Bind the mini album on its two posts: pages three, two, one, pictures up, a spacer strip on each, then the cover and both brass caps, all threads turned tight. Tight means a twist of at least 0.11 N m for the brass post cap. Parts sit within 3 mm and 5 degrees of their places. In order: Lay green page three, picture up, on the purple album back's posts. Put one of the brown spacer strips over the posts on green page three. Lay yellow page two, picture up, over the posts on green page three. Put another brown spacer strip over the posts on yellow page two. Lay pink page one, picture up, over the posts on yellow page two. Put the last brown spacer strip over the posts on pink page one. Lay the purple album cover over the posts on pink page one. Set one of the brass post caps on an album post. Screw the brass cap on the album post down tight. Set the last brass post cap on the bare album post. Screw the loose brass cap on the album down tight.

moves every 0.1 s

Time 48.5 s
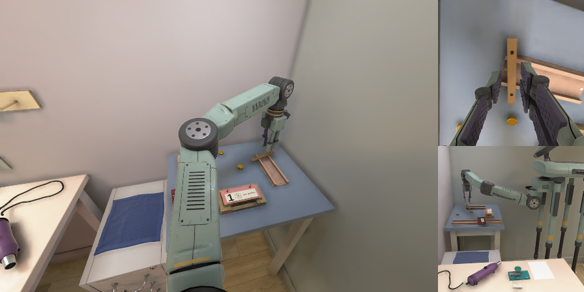C537 R555604393500600500548500412026e490558332

hold
R500500500500500500500
hold
hold
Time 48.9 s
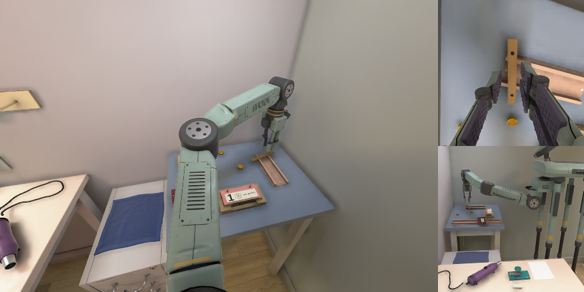C537 R555604393500600500548500412026e490557332

R497506498
R494511496
R492516495
R493517494
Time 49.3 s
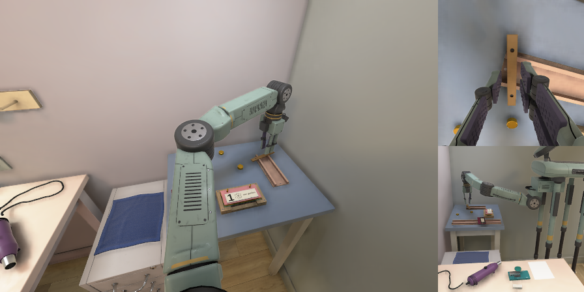C537 R553608391500600500548500412026e486559332

R495515496
R497512497
R499509499
R499508500
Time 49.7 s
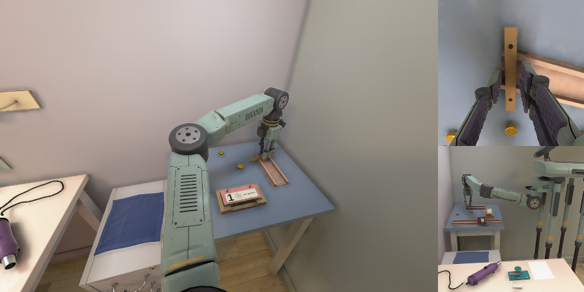C537 R552613390500600500548500412026e483561333

R500505500
hold
R500501500500500500482
hold
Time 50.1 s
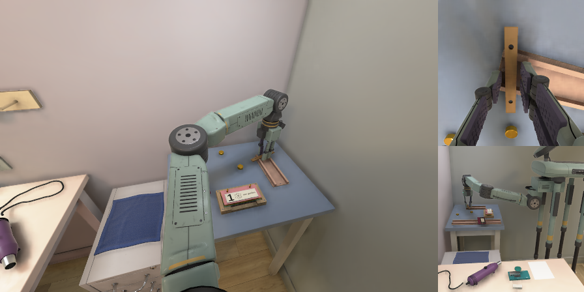C537 R552614390500600500548500412026e483562333

hold
hold
hold
hold
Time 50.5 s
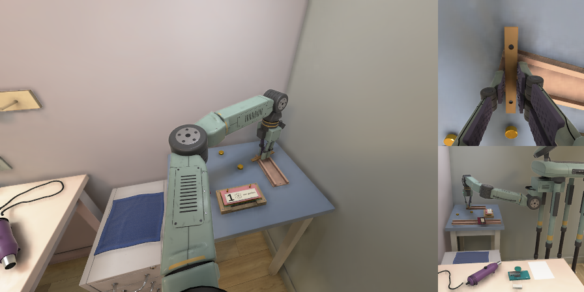C537 R552614390500600500548500412016e483562333

hold
hold
R500499500
R500491500
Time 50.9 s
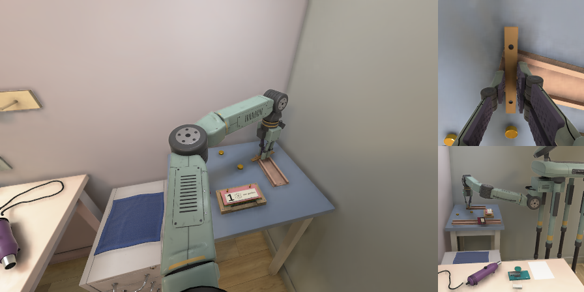C537 R552614390500600500548500412015e483562333

R499481498
R493472488500502500500
R484471477500504500500
R475479464500506500500
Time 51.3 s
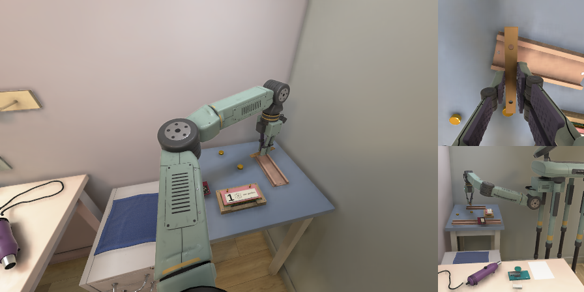C537 R549605386500600501546500411015e478557330

R470490456499507500500
R467497451499508500500e450501482
R468498452499508500500e454502480
R467499451499508501500
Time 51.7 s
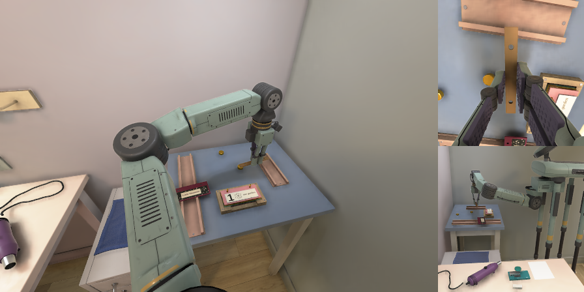C537 R535602364500600501535501406015e458555323

R467499450498508501500
R469498453498507500500
R470499456498507500500
R477502466499505500500
